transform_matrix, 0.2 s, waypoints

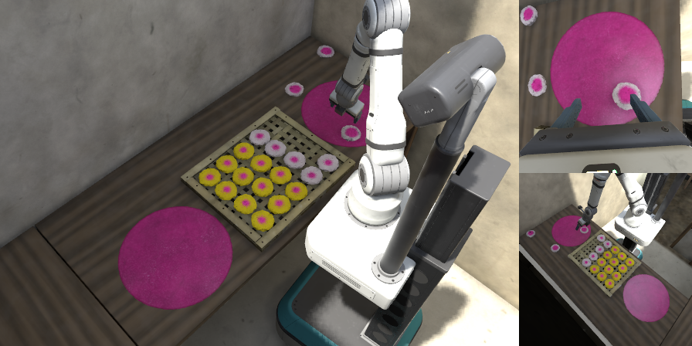R 347 -320 101, 16 -39 -91, -98 0 -18, 90. Base. Camera -155 822 1360, 36 -47 -80, -79 -62 1
matrix: -0.074 -0.984 0.162 0.347 -0.921 0.005 -0.389 -0.320 0.382 -0.178 -0.907 0.101; gripper: 0.090
base: 0.000 0.000 0.000

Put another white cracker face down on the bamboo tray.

matrix: -0.013 -0.997 0.076 0.319 -0.882 -0.024 -0.470 -0.321 0.470 -0.074 -0.879 0.081
